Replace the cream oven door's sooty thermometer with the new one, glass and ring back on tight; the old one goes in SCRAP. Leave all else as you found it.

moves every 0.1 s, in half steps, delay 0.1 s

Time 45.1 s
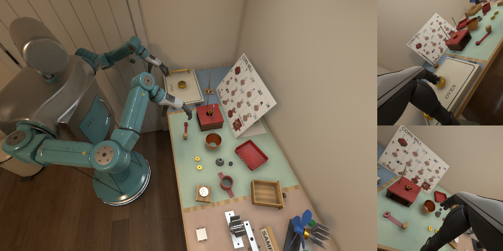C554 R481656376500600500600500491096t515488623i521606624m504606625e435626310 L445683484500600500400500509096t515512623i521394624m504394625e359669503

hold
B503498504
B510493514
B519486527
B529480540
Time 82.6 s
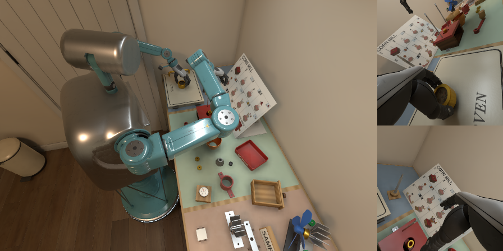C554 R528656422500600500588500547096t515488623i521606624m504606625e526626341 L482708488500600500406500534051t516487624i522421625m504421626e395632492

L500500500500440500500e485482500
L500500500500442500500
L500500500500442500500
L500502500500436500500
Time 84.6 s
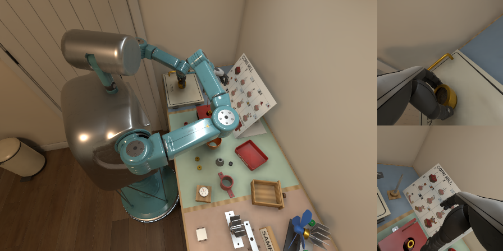C554 R528656422500600500588500547096t515488623i521606624m504606625e526626341 L482707489500600500532500405051t515487624i522422625m504421626e424639487

L494462502500504500500e490476507
L483458505500516500500
L466472511500534500500
L439488519500556500500
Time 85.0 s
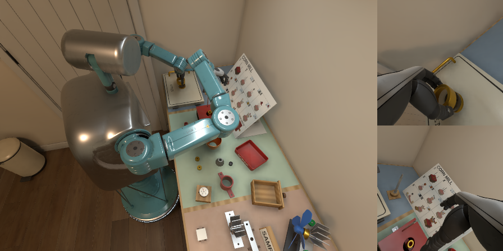C554 R528656422500600500588500547096t515488623i521606624m504606625e526626341 L479700490500600500521500402051t515487624i522422625m504421626e418635490

L419498523500572500500
L417506522500572500500
L432514517500560500500t502483498
L459528511498540501500
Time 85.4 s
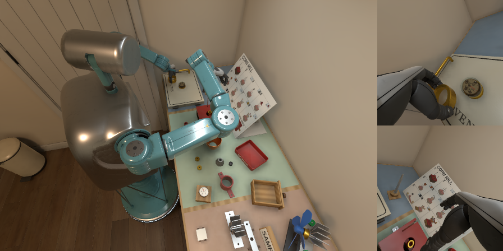C554 R528656422500600500588500547096t515488623i521606624m504606625e526626341 L463701494500600500473500404051t515487624i522422625m504421626e389632491

L483542505498520501500
L494544502
L498536501
L500520500500500500500
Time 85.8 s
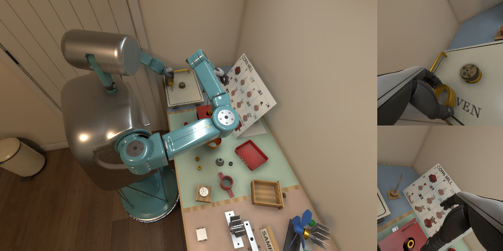C554 R528656422500600500588500547096t515488623i521606624m504606625e526626341 L461709495500600500464500407051t516487624i522422625m504421626e386634491

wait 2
Lt500487499i499508499m500505499
L500500500500502500500t500496500i500503500m500502500
Lt500501500i500499500m500499500
L500496500500502500500t500501500i500498500m500498500
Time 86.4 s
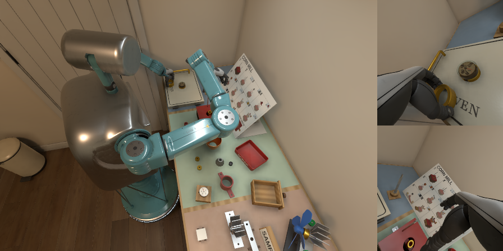C554 R528656422500600500588500547096t515488623i521606624m504606625e526626341 L461710495500600500463500407053t516489625i522421626m504421626e386634491

L500480500500500500500t500501500i500498500m500498500
L502464499500498500500t500502500i500498500m500498500
L508464498t500505500i500494500m500494500
L517474495i500493500m500493500e516488503
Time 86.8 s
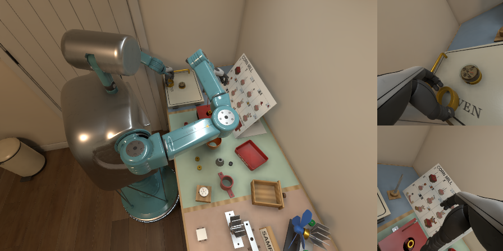C554 R528656422500600500588500547096t515488623i521606624m504606625e526626341 L461704495500600500463500407059t516491625i522418626m504417626e385633491

L538486488
L559496481
L571500478
L571498478
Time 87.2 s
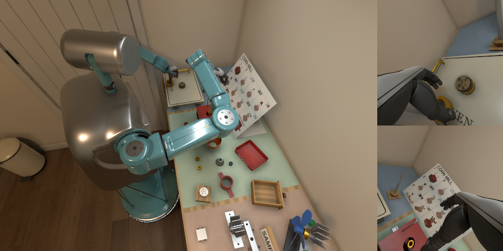C554 R528656422500600500588500547096t515488623i521606624m504606625e526626341 L472703492500600499463499407067t516494625i522412626m504412626e397633492

L559496481t499500500
L544498486
L525500492
hold
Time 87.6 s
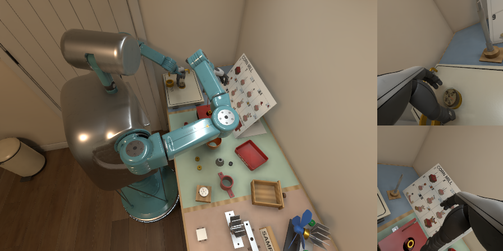C554 R528656422500600500588500547096t515488623i521606624m504606625e526626341 L482702489500600499464499407067t515494625i522412626m504412626e407634492

hold
hold
hold
L502514499t500496500i499504500m500504500
L506526498i499502500m500502499
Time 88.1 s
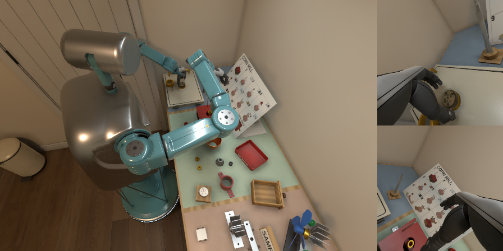C554 R528656422500600500588500547096t515488623i521606624m504606625e526626341 L482703489500600500464500407066t515494625i521413626m504413626e407634492

L506530498t500499500i500501500
L502526499t500499500i500501500m500501500
Lt500493500i500505500m500503500
L498506501t500499500i500501500m500501500
